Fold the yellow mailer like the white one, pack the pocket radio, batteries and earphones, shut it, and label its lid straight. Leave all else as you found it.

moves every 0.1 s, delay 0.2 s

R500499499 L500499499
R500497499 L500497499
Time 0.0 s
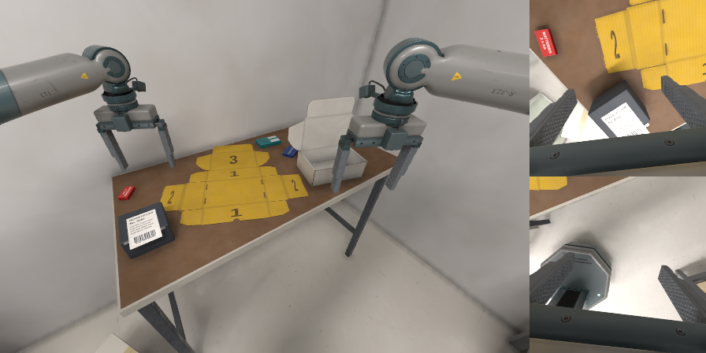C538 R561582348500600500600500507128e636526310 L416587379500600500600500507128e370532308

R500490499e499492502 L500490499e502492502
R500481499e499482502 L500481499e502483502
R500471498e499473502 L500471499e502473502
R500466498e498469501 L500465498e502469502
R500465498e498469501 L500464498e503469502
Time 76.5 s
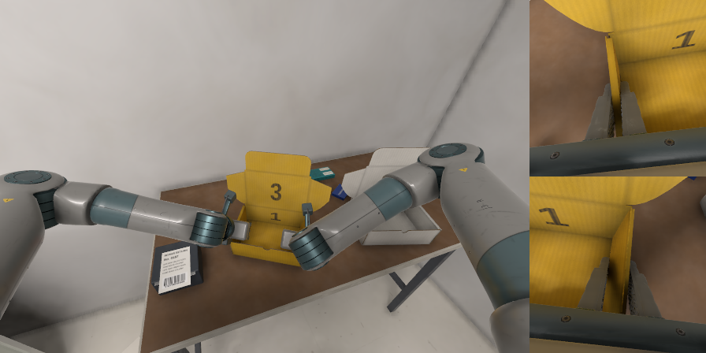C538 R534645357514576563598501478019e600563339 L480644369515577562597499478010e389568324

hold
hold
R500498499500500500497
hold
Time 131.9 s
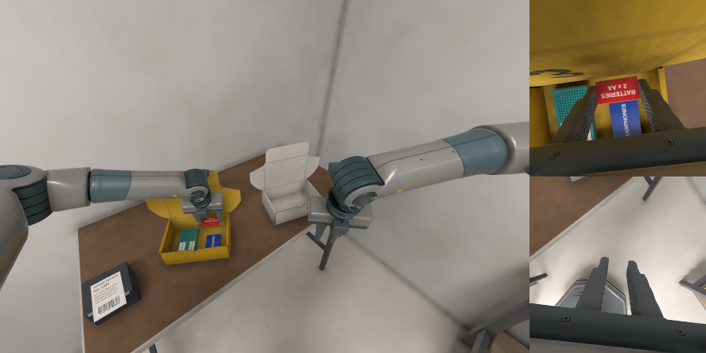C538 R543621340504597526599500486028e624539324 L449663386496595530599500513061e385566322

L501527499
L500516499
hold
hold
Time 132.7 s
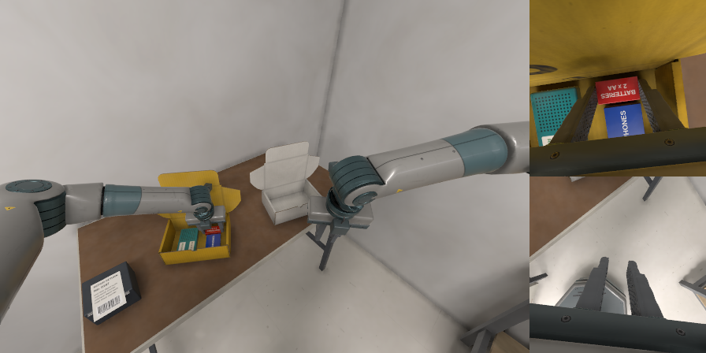C538 R543621340504597526599500486040e624539325 L449672386496595531599500512072e387573322

L500499499500500500500
L500494498
L500485498
R496499504499502501500 L501471496
R491500513497505503500 L501457494
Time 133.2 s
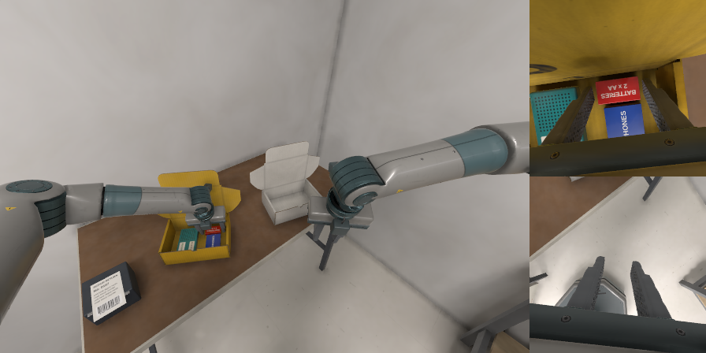C538 R543621340504597526599500486040e624539324 L449672386496595530599500513073e387572322

R483501525495509506500 L500447490500498499500
R476503538492512508500 L496443487499496499500
R471504546491515510500 L489447483498490498500
R467504551490517511500e478510516 L481456479497484497500
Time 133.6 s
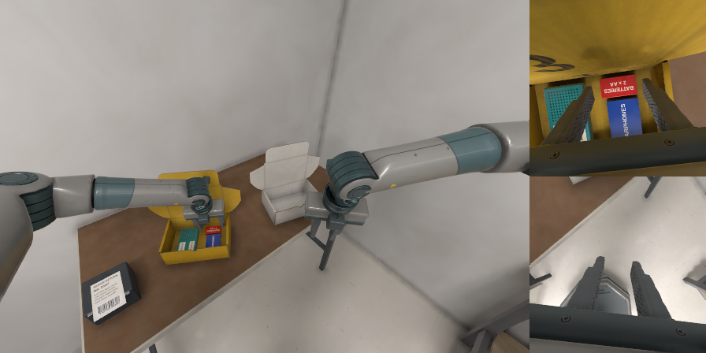C538 R540621345502598522598503480040e622541326 L449659384496595531599500514073e383564321

R466504552490518511500 L475465477497478496500
R466503553490518511500 L471470475497476495500e476483483
R466503553490518511500 L470471475497474495500
R466503553490518512500 L470470474497474495500
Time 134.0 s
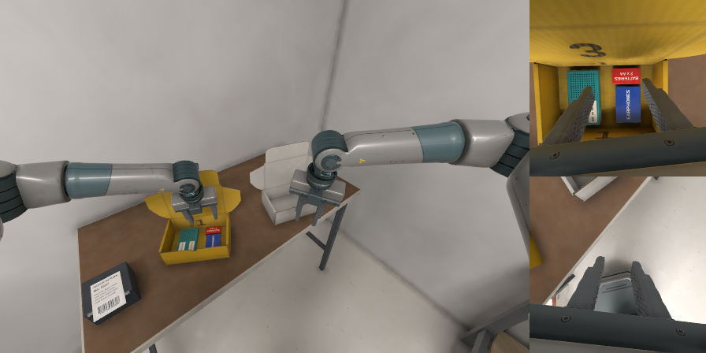C538 R530623361493599511592510461040e614544331 L443645378494596528595497531073e376557316

R466503551490517512500 L471470474496474495500
R466503549490517512500 L472470474496475495500
R467503543490518512500 L471471475496475495500
R467503537490518512500 L471470475497474495500
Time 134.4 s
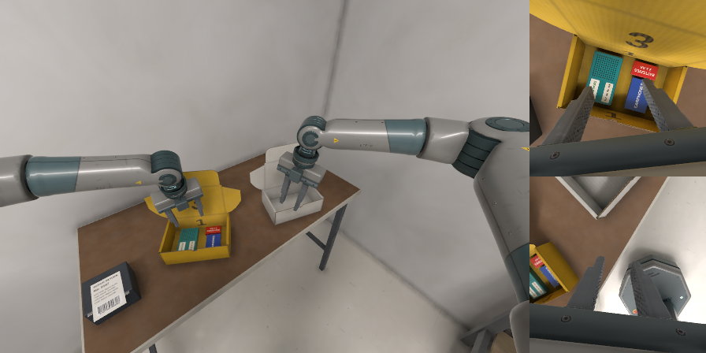C538 R518624381480598500579516441040e604550337 L433634369493597522580493560073e368552309

R468503529490518512500 L468469478497474495500
R469503521490518511500 L466466483496474495500
R469502514490518511500 L460463492495475495500
R470502508489518511500 L455460501495475496500e486482480
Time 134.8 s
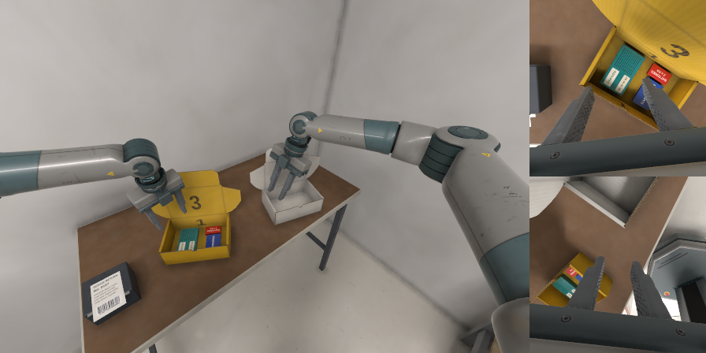C538 R508625392467594493563516424040e595556341 L423625362493598516559491580073e360548300

R470502506489518512500e486515503 L450457511495475496500
R471502504489518512500e486516504 L448458519495476497500
R471501504490518512500 L455467527495476497500
R471501504490518511500 L466482533495475497500
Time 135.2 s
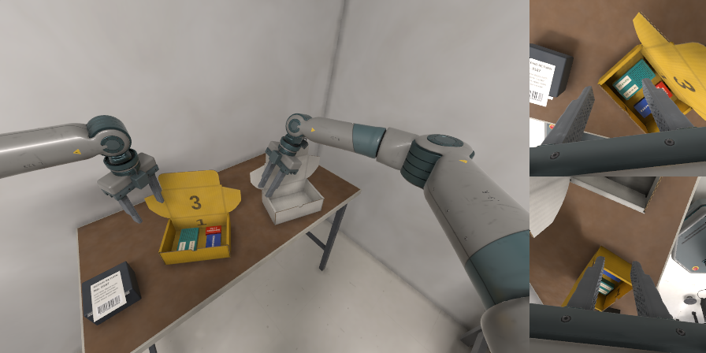C538 R499626394456589490547513413040e590561342 L409613364494599510537493593073e355542294

R471502505490517511500 L481502539496475496500
R472501505489517512500 L497522544497475496500
R474502504490516511500 L506532543498477497500
R479500503492513509500 L511533537498481498500
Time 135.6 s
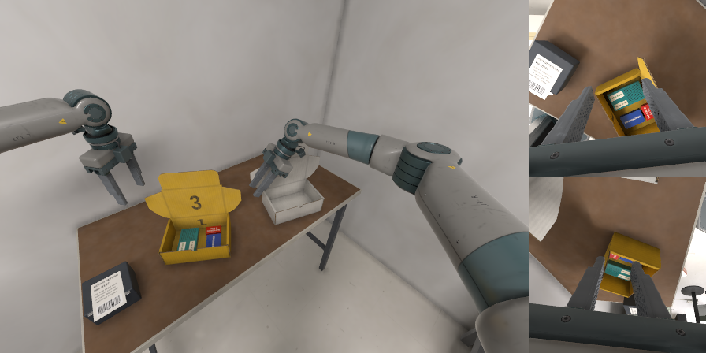C538 R488627397442581490525506403040e588566343 L398609377498600502506498600073e360542300

R486500501495509506500 L510525525499486499500
L506514513
hold
R500498498500501501500
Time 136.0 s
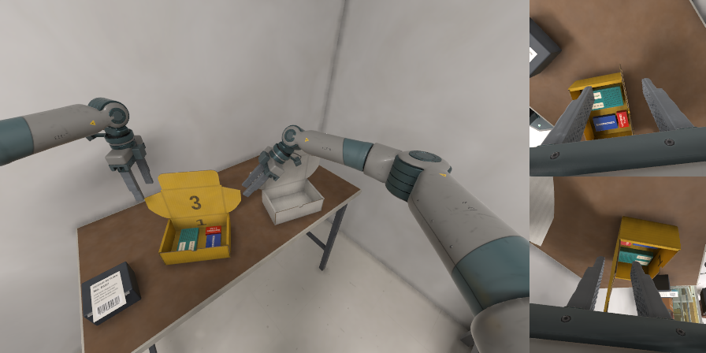C538 R482628397434575491513500401040e586570342 L401619387500600499488501599073e367546308

hold
hold
hold
L502499499
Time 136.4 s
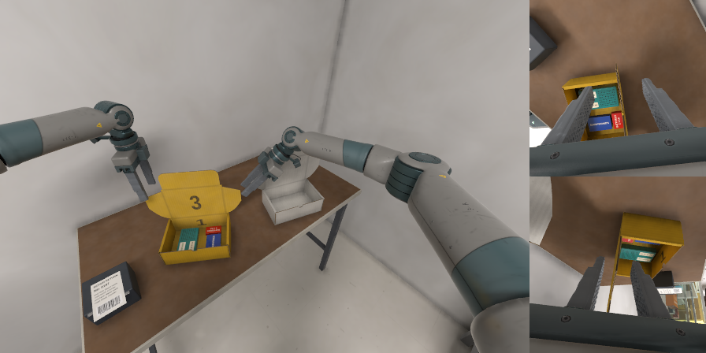C538 R482627398433574492512500401040e587570342 L401619387500600500487501599073e368547309

L503499499
L503498499
R502499499 L503498499
hold
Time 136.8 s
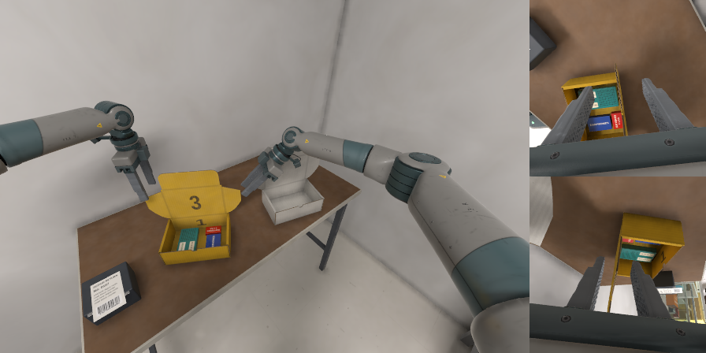C538 R482628397433574492512500401040e587570342 L401619387500600500488500599073e368547309

hold
hold
hold
L501499498500500500467
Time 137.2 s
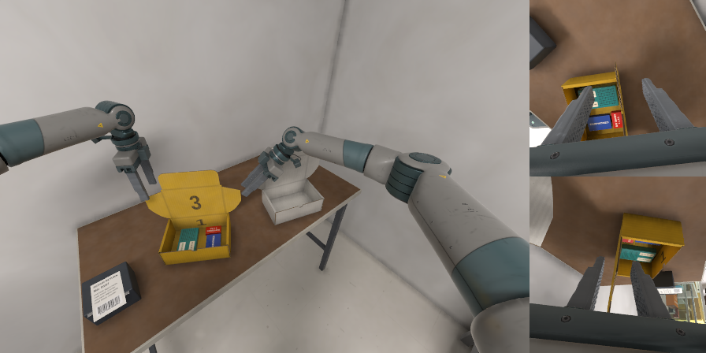C538 R482628398433574492512500401040e587570342 L402619387500600500488500599073e368547309

hold
hold
hold
R497503498 L501503499
R491509497 L501511499
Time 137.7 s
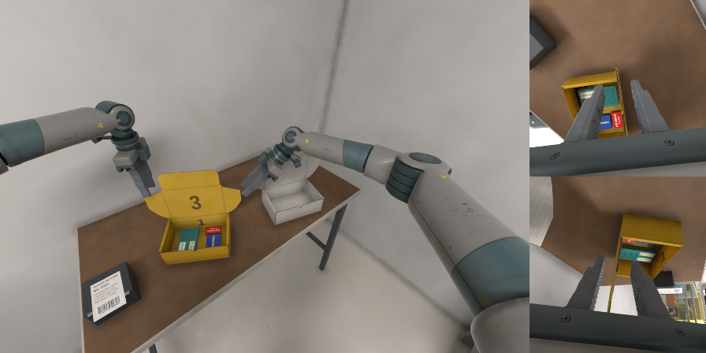C538 R482628398433574492512500401040e587570342 L402619387500600499488501599040e368547309

R484517496 L500520499
R478523496 L500528499
R476524496 L499529499
R478523496 L500527499
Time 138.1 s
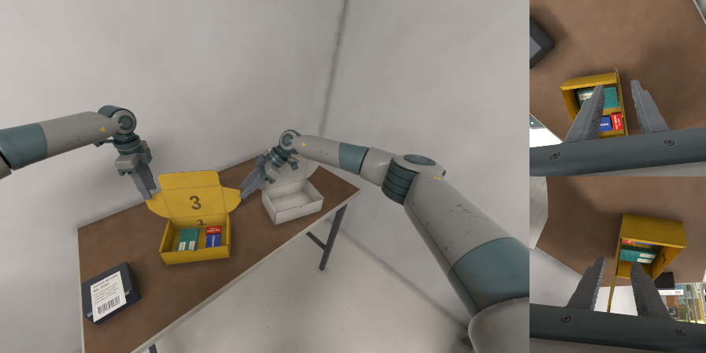C538 R478632397433574492513500401040e583573343 L401624387500600499488501599040e368549309

R484517495 L500520498
R491510497
hold
R500500498
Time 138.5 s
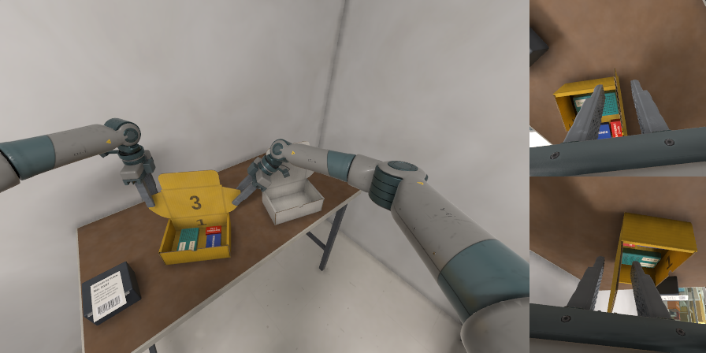C538 R472639396433574492512500401040e578576343 L401632387500600499488501599040e368553309

hold
L501499499
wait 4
L501499498
hold
hold
hold
R501499499500500500460 L501498499500500500460
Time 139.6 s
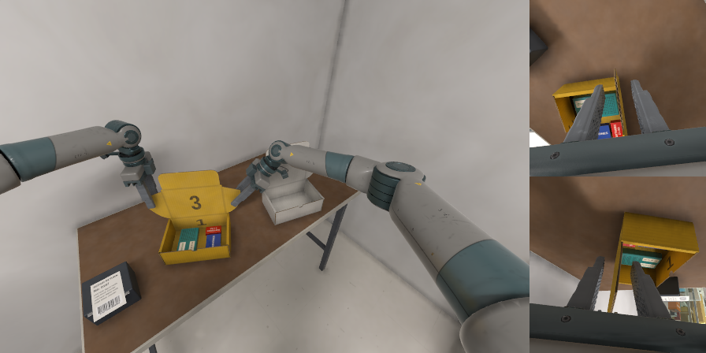C538 R471639396433574492512500401040e578577343 L401633387500600499488501599040e368553309

hold
hold
hold
hold
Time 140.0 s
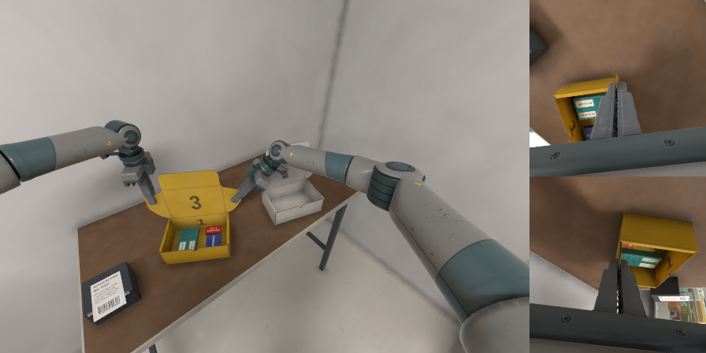C538 R471639396434574491512500401002e577577343 L401633387500600499488501599002e368553309

hold
L501498498501499500500
R501499497500504500500 L501498496501496500500
R502499494500508500500 L502498494501492500500
R502499492500515500500 L503498492500486500500
R502499490500520500500 L503498491500480500500
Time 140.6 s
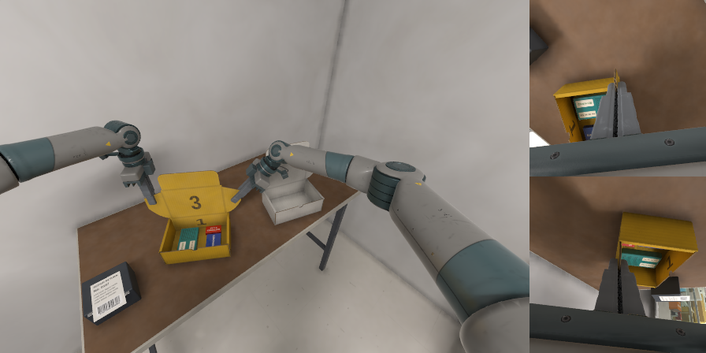C538 R471639395433574495507500400002e579576342 L401633386500600500483500598002e367553308

R501499490500523500500 L504498491500477500500
R500499490500524499500e513472501 L504498491500475500500e501497499
R500499491500524499500e506468503 L504498491500475500500
R499499491499524499500e501472503 L505498492499475500500
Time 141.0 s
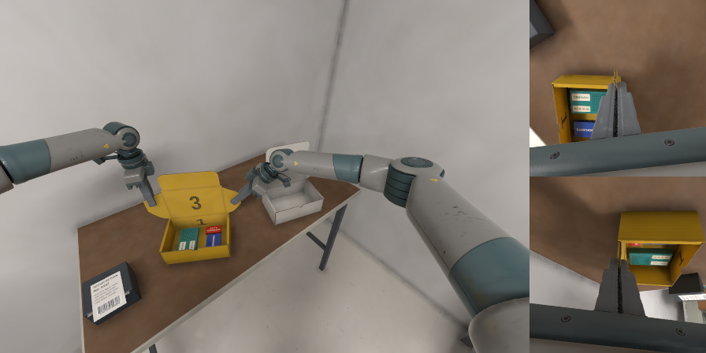C538 R471639393434574512482500402002e587571342 L402633384500600500459500591002e365553307

R499500490499524499500e498487502 L505498492499476500500
R498500490499524499500 L506498492499476500500
R498500491500524499500 L506498493500475500500
R497500492500525499500 L507498493500475500500
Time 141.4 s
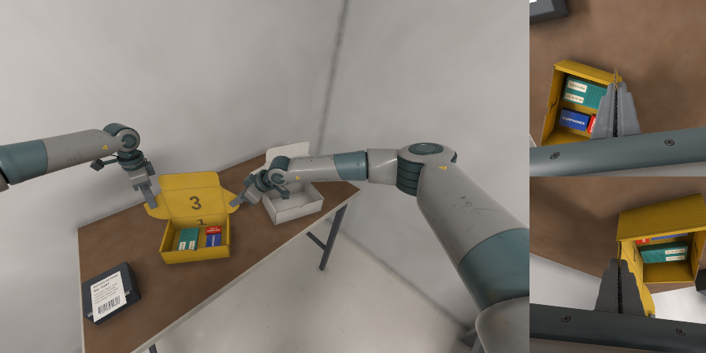C538 R471639390440574529457500410002e589565342 L403633382500600500436500577002e365552306

R496500493499525500500 L507498493500475500500
R496500493499525500500 L507498494500475500500
R495500494499525500500e477519502 L507498494500475500500
R495500494500525499500e472515503 L508498495500475500500
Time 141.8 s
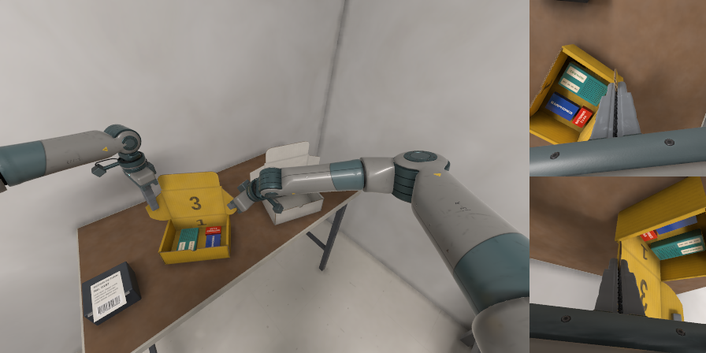C538 R469639388450574545434500425002e586571342 L405633380500600500417500556002e364552306

R495500494500525499500e466507505 L508498495500475500500
R495500495500525500500e463505505 L509498496500475500500
R495500495500525500500e461507504 L509499496501475500500
R495500495501525500500 L510499496502475500500
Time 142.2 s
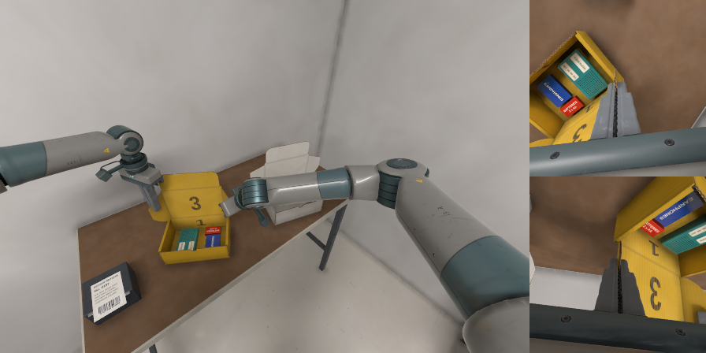C538 R467639387464574557415500447002e577574343 L408633379500600500405500531002e365552306

R494500494503525501500 L510500495503475500500
R494501493504524501500 L510500494505475500500
R495502493506523502500 L509501493507477500500
R495503493507520502500 L509501492508479500500
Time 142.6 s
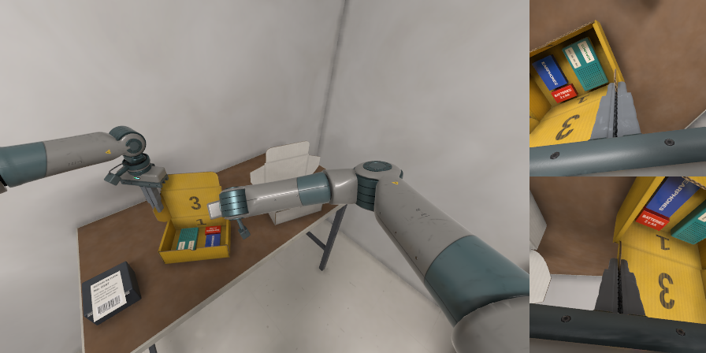C538 R466639385479572566405500469002e564578344 L410633378499600503400499507002e364552305

R497504492510517503500e465511495 L508503491511483500500
R498505491512513503500e470502497 L507504490513486500500
R500507490515508503500e473497498 L505506488516492501500
R501508489518504503500e475489500 L504508486518496502500
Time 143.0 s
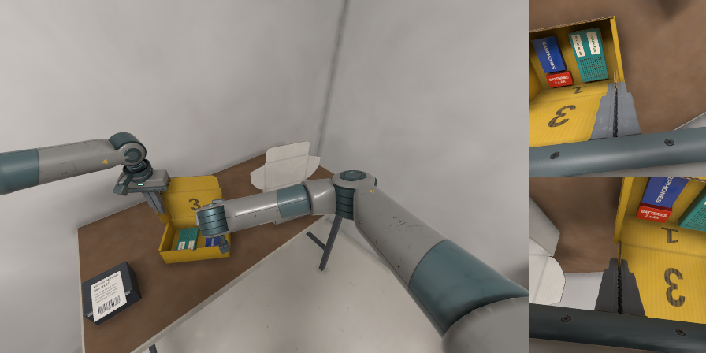C538 R464640383491564577401500489002e553583343 L413634375498599514401500486002e360553301

R501510488519501503500e466475501 L503510485520498502500
R502511488520500503500e450462499 L503511484520499503500
R502511490519500503500e442461495 L503511485519500503500
R503511492518500502500e441470490 L503511487518500503500
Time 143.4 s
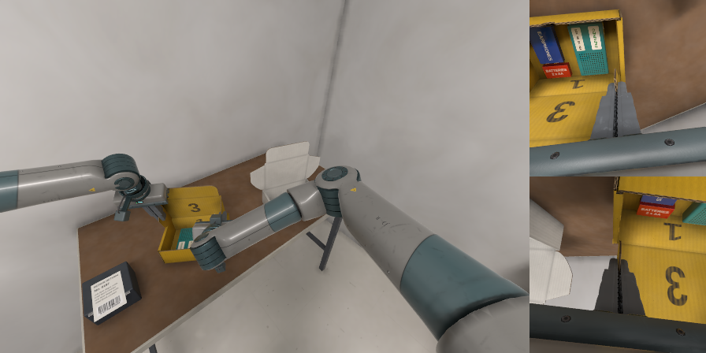C538 R464644380492542590400498492002e542577343 L413638371495592539402502482002e353556293

R503510494516500502500e448484487 L503510490515500502500
R503508495514500502500e456494486 L503509492512500502500
R503506497e470499489 L503505495507500501500
L502503497503500501500
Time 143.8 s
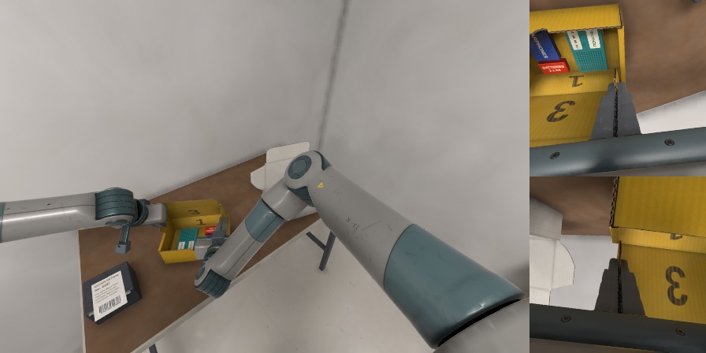C538 R464646378491526596400497491002e525569340 L414641368493583555402503483002e350562287

L502501498
hold
hold
R502501499500501500500
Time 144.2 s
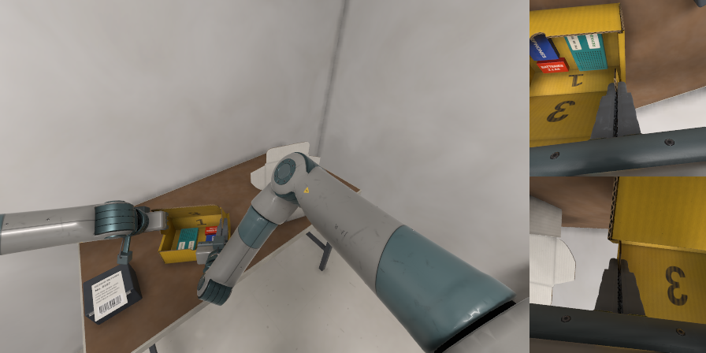C538 R465647378491523597400497491002e521568339 L414642368492581558402503483002e350564286

hold
hold
hold
L502499499498500500540
L502499499498500500540
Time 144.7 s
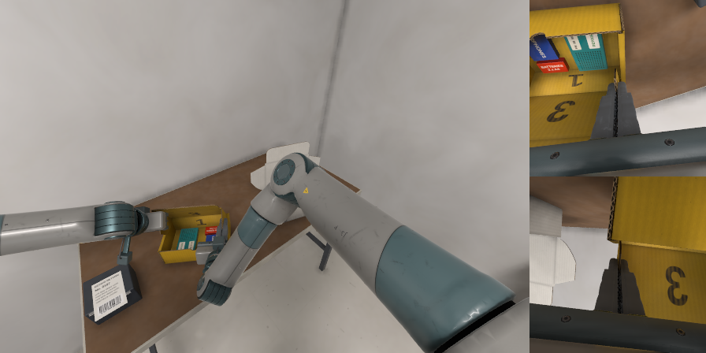C538 R465647378491523597400497492002e521569338 L414643368493581558401503483002e350564286

L502499499498500500537
hold
R502500500 L500494496
L499484491500501500500
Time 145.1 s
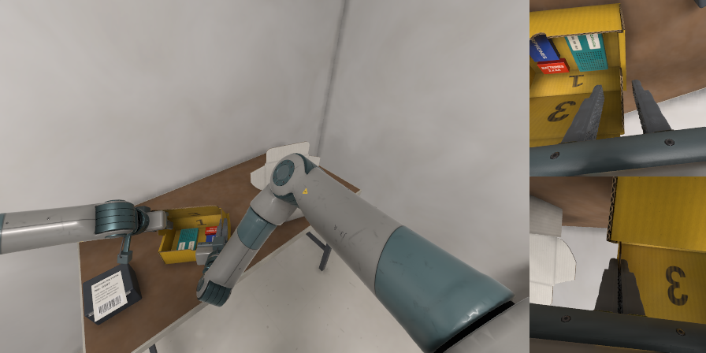C538 R464647378491522597400497492002e521569338 L414643368493582557401503483043e350563287

L500470483e491484487
L501457473e487477481
L504447466500502500500
L506441462499503501500
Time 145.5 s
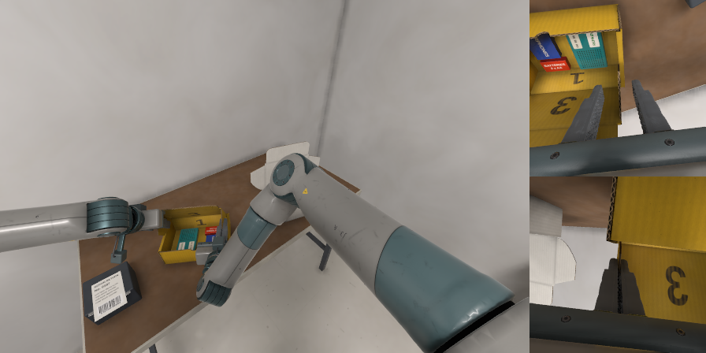C538 R464647378491522597400497492002e521569338 L414635363493582557401503484043e348559283

L507443466498506502500
L508453478496512504500
L508465491494518505500
L509473501492522506500e500480498
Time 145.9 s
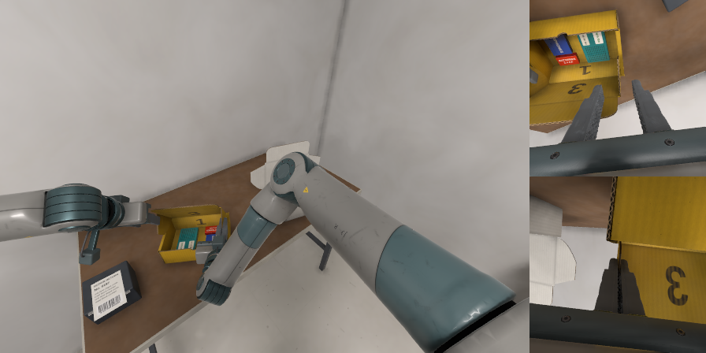C538 R464646378491522597400497492002e521568339 L415617353495583556401501490043e344551276

L508477505492523506500e502481501
L509479507492523507500e504480506
L508480507492523507500
L508480507492523507500
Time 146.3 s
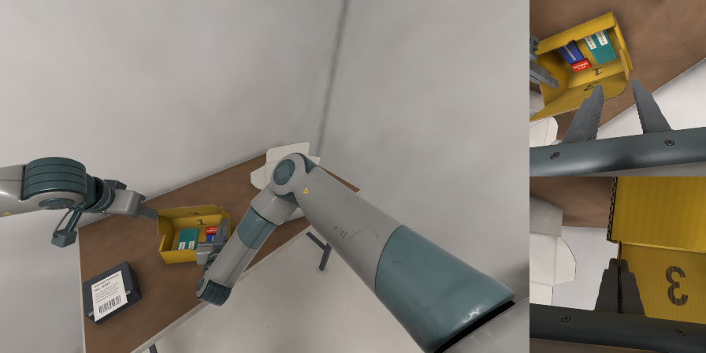C538 R465647378491522597400497492002e521569338 L418610354503587549401495515043e344545276

L508480506492523506500
L507480506492523506500
L507482507493523506500
L507485508493523506500
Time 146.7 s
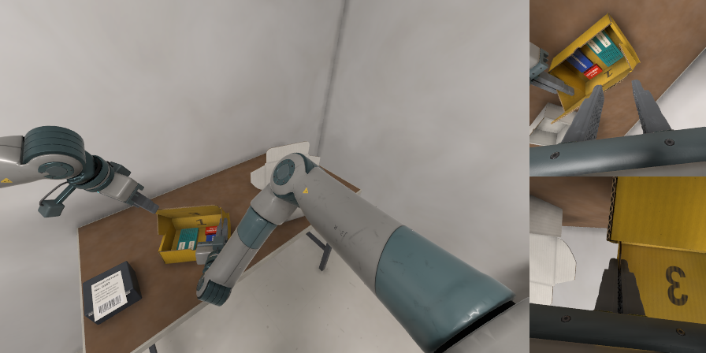C538 R465647378491522597400497492002e521569338 L420604356507592540409490540043e347540279

L506491510493523506500
L506498514492524507500
L505506517492524507500
L505511519492523507500
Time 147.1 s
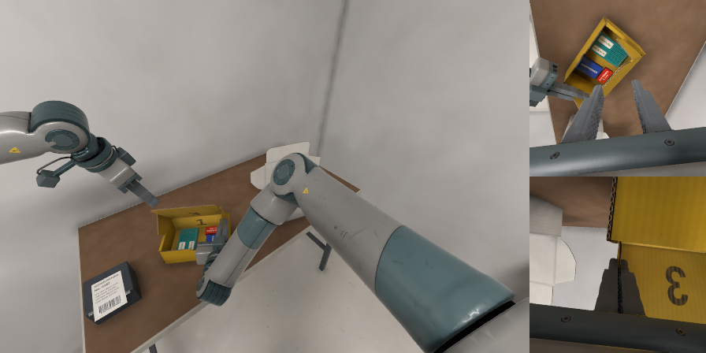C538 R465647378491522597400497492002e521569338 L421600360510596528426489566043e350537285

L505514520493523506500e520498529
L504515520493523506500e521501530
L504515520493523507500e522502530
L504515520493523507500e524503531
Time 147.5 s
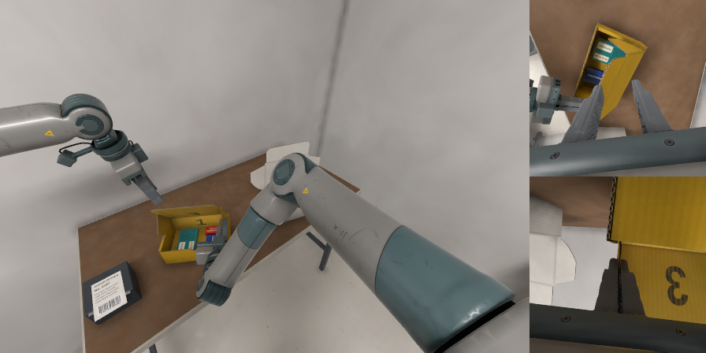C538 R464647378491522597400497492002e521569338 L423605367509598517446491584043e356537294

L504515520493523507500
L503515520493523507500
L503516518493523506500
L504518513493521506500
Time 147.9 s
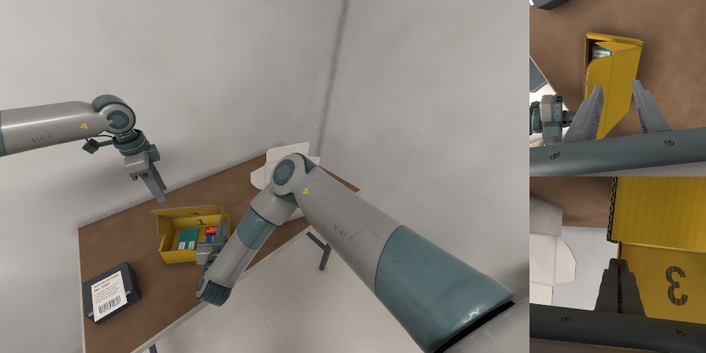C538 R464647378491522597400497492002e521569338 L423610373505600508467494594043e364538303

L504520503494517505500
L504519491497511504500
L504518482
L503517480
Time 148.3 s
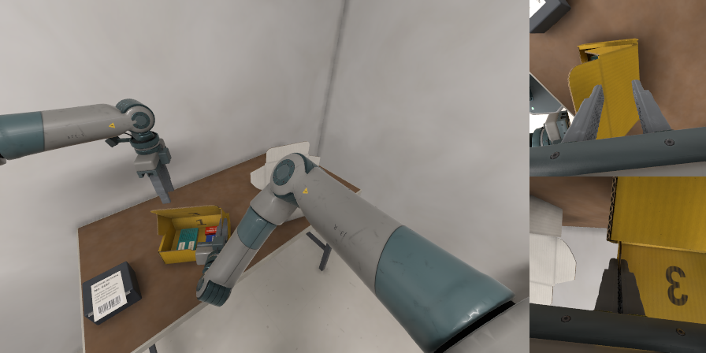C538 R464647378491522597400497492002e520569338 L424617374500600500488500599043e370540309

L503516482
L502516486501500500500
L502519487503500500500
L502521488507500501500
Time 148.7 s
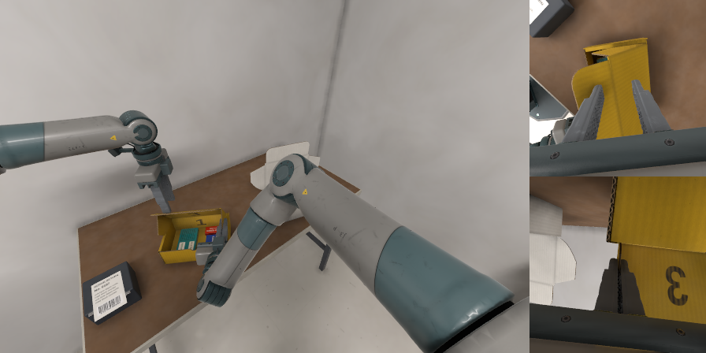C538 R464647378491521597400497492002e520569338 L425621370500600501489499599043e367542308

L502521491509500501500
L501520494510500502500
L501519498507500501500
L500519501501500500500
